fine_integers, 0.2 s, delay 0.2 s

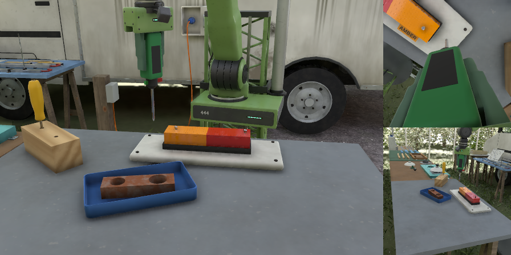R 716 -42 229, -1 -2 -100, 90 -44 0, 41. Base. Camera 1456 319 383, -88 -31 -35, -33 95 -1
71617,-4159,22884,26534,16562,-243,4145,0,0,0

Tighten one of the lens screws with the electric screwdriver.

68802,818,23096,26573,16595,-230,3181,0,5,-2
